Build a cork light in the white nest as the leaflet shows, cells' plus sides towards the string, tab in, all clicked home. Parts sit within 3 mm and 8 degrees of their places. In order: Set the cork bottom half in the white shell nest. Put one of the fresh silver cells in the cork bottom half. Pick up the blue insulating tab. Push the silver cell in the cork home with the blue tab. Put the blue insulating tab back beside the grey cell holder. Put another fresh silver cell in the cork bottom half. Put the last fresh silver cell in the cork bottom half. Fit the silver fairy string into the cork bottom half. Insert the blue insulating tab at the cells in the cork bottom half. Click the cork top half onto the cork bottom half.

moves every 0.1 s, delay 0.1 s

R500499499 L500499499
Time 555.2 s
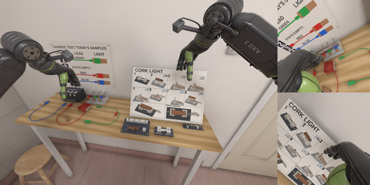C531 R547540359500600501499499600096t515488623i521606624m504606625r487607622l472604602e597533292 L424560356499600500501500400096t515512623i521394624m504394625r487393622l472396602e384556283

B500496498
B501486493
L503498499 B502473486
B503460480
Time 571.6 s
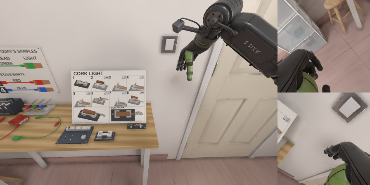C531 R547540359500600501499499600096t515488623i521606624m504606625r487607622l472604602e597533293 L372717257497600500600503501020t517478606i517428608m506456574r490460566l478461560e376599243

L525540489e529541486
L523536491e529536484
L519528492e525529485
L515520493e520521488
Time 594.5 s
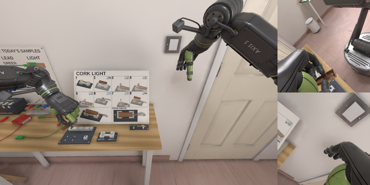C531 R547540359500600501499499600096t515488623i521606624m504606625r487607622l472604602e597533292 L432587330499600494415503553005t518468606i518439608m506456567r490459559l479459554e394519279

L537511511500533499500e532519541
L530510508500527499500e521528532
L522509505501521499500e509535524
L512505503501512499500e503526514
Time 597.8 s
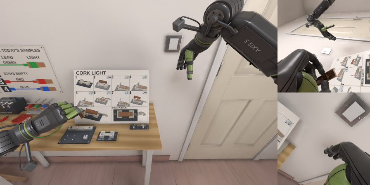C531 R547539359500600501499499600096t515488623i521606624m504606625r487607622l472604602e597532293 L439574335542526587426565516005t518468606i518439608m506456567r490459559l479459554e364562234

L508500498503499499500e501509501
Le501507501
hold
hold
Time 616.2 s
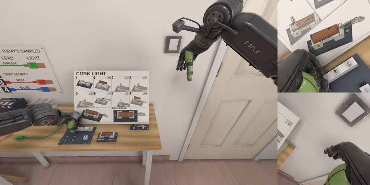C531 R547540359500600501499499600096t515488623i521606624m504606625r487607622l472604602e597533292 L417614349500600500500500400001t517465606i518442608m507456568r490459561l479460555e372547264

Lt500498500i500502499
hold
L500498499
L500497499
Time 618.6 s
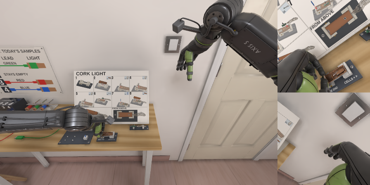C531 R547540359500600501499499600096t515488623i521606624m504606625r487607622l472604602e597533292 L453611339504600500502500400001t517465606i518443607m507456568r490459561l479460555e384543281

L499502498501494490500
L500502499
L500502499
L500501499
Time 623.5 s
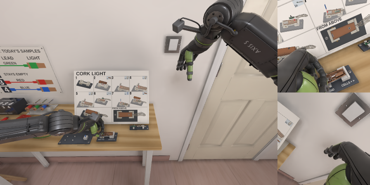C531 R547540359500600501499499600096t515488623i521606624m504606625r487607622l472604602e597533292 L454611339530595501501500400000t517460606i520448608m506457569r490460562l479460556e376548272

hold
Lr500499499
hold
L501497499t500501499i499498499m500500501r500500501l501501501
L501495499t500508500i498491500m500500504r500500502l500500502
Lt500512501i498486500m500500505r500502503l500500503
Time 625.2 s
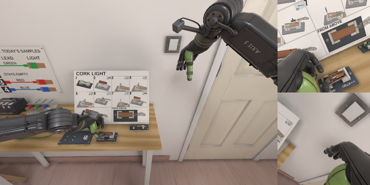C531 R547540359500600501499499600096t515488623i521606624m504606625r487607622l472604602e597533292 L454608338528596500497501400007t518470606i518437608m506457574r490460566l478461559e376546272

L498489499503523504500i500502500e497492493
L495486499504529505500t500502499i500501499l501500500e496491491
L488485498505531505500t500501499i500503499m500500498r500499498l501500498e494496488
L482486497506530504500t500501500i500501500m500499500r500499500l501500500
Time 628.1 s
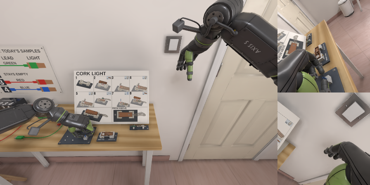C531 R547540359500600501499499600096t515488623i521606624m504606625r487607622l472604602e597533292 L435614335513599501401513491004t518467606i518439608m506456574r490460566l479461559e373557268

hold
hold
Lt500498500i501505500
Li501505500
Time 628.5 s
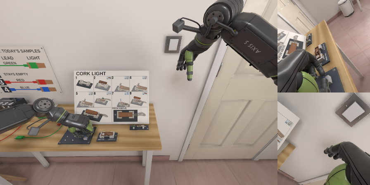C531 R547540359500600501499499600096t515488623i521606624m504606625r487607622l472604602e597533292 L435614335513599501401513491000t518463606i519445608m506456574r490460566l479461559e373557268

Li501505500
Lt500498500
Lt500497500
Lt500496500
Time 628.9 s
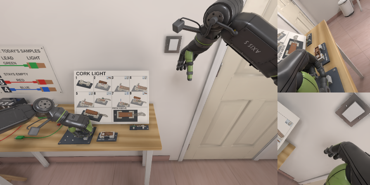C531 R547540359500600501499499600096t515488623i521606624m504606625r487607622l472604602e597533292 L435614335513599501401513491000t518462606i519448608m506456574r490460566l479461559e373557268

Lt500500499i500502498
Lt500498498i500505497m500500497r500500497l500500498
Ll501500497
Li501504498m500500497r500500497
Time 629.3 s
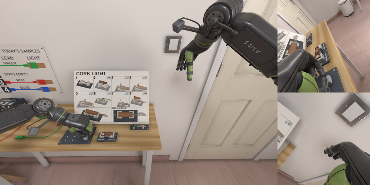C531 R547540359500600501499499600096t515488623i521606624m504606625r487607622l472604602e597533292 L435614335513599501401513491000t517461606i519449607m506456572r490460564l479461558e373557268

Lm500500497r500500497l501499497
Lm500500497r500500497
Lm500500497l500500498
Lm500500497r500500497l500500498
hold
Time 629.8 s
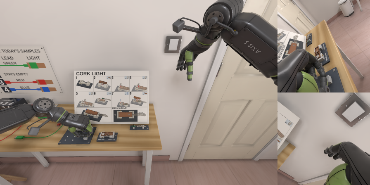C531 R547540359500600501499499600096t515488623i521606624m504606625r487607622l472604602e597533292 L435614335513599501401513491000t517461606i520450607m506456568r490460560l479460554e373557268

L501497499m500500497r500499498l500499498
L501495499
L500493500
L501491500m500499499r499499499
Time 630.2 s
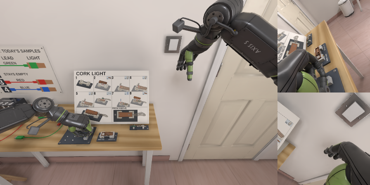C531 R547540359500600501499499600096t515488623i521606624m504606625r487607622l472604602e597533292 L435612335513599501401513491000t517461606i520450607m506456565r490459558l479459552e373557268

L506488500
L513485501
L526486503
L537490505
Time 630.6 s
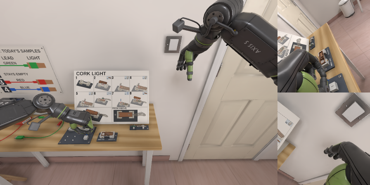C531 R547540359500600501499499600096t515488623i521606624m504606625r487607622l472604602e597533292 L443607337513599501401513491000t517461606i520450607m506455564r490458558l479459552e375555271

L540495506e514496522
L536500506e514495520
L525505503
L515508501
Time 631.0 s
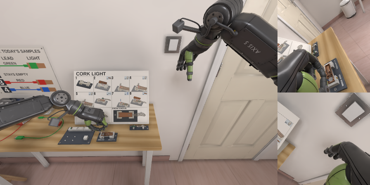C531 R547540359500600500499500600096t515488623i521606624m504606625r487607622l472604602e597533292 L455607338512599501401512491000t517461606i520450607m506455564r490458558l479459552e380553279

L506505500
L502503499
hold
L500499499
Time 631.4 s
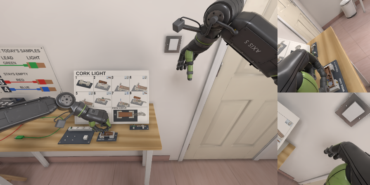C531 R547539359500600501499499600096t515488623i521606624m504606625r487607622l472604602e597533292 L456609339513599501401513491000t517461606i520450607m506455564r490458558l479459552e381554280

hold
Lt501496498l500499500
hold
L500501500
L500502500501499501500
L501502499
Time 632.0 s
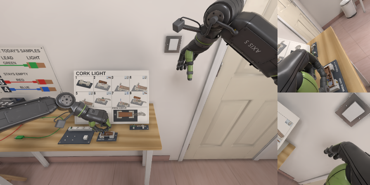C531 R547539359500600501499499600096t515488623i521606624m504606625r487607622l472604602e597533292 L456610339513599501401513491000t518461606i520450607m506455564r490458558l478458552e381554280

L500501499500499501500
hold
hold
hold
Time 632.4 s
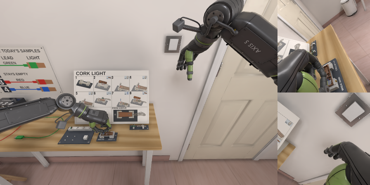C531 R547539359500600501499499600096t515488623i521606624m504606625r487607622l472604602e597533292 L456610339511599502401512490000t518461606i520450607m506455564r490458558l478458552e381554280

L501499499
L501500499
hold
L500501499
hold
L501500499
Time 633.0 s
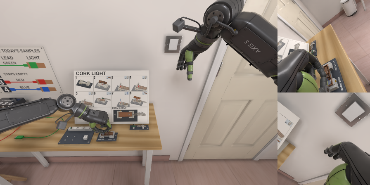C531 R547539359500600501499499600096t515488623i521606624m504606625r487607622l472604602e597533292 L456611339511599502401512490000t518461606i520450607m506455564r490458558l478458552e381554280

hold
hold
hold
hold
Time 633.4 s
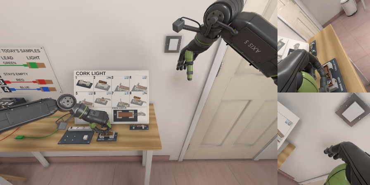C531 R547539359500600501499499600096t515488623i521606624m504606625r487607622l472604602e597533292 L457611339511599502401512490000t518461606i520450607m506455564r490458558l478458552e381555280

hold
hold
hold
L500500499
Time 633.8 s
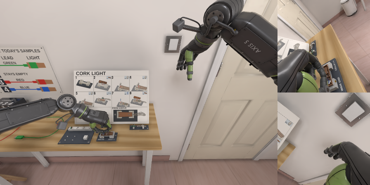C531 R547539359500600501499499600096t515488623i521606624m504606625r487607622l472604602e597533292 L457611339511599502401512490000t518461606i520450607m506455564r490458558l478458552e381555280

hold
hold
hold
hold
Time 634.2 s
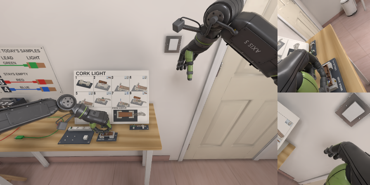C531 R547539359500600501499499600096t515488623i521606624m504606625r487607622l472604602e597533292 L456611339511599502401512490000t518461606i520450607m506455564r490458558l478458552e381555280

hold
L499499499
hold
hold
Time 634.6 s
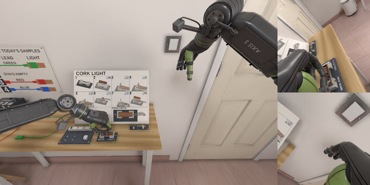C531 R547539359500600501499499600096t515488623i521606624m504606625r487607622l472604602e597533292 L456611339511599502401512490000t518461606i520450607m506455564r490458558l478458552e381555280

hold
L500500500
L499500499
hold
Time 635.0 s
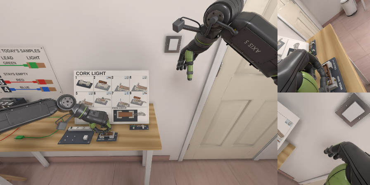C531 R547539359500600501499499600096t515488623i521606624m504606625r487607622l472604602e597533292 L456612339511599502401512490000t518461606i520450607m506455564r490458558l478458552e381555280

L499499499
hold
L499499499
L498499499
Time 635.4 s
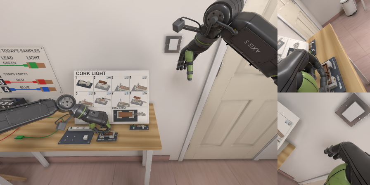C531 R547539359500600501499499600096t515488623i521606624m504606625r487607622l472604602e597533292 L455612339511599502401512490000t518461606i520450607m506455564r490458558l478458552e381555279

hold
hold
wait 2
L501498499
L502496499
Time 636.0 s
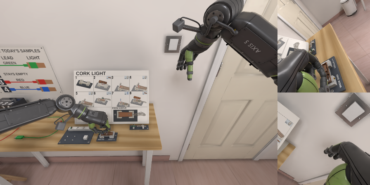C531 R547539359500600501499499600096t515488623i521606624m504606625r487607622l472604602e597533292 L455612339511599502401512490000t518461606i520450607m506455564r490458558l478458552e380555279

L502494499
L501492499
L501491499
L501493499
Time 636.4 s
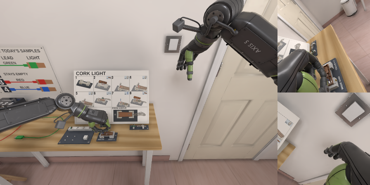C531 R547539359500600501499499600096t515488623i521606624m504606625r487607622l472604602e597533292 L456609339511599502401512490000t518461606i520450607m506455564r490458558l478458552e380554279

L501496499
hold
hold
hold
L493495498
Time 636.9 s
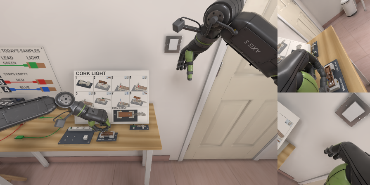C531 R547539359500600501499499600096t515488623i521606624m504606625r487607622l472604602e597533292 L456608339511599502401512490000t518461606i520450607m506455564r490458558l478458552e380554279

L485492497
L473493494500500499500e490498486
L465498492500501499500
L463503492
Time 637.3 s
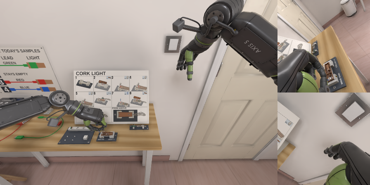C531 R547540359500600501499499600096t515488623i521606624m504606625r487607622l472604602e597533292 L447607337512599502401512490000t518461606i520450607m506455564r490458558l478458552e376554273

L468507493
L478508496500501500500
L488508497
L495505498
